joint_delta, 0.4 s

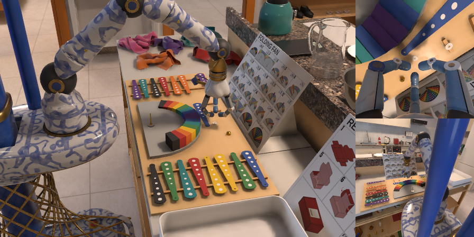R joints 4 41 3 89 -3 51 -17, 580 -16 847, 0 0 -100, 96 29 0, 18, tips 0 -17 133, 15 8 133, -15 8 132. Torso joints 482. Base. Camera 216 -1170 1573, 16 84 -52, 98 -20 -2

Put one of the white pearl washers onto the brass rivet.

R453497435497551508732501t500500500i500501500m500500500 B500500500
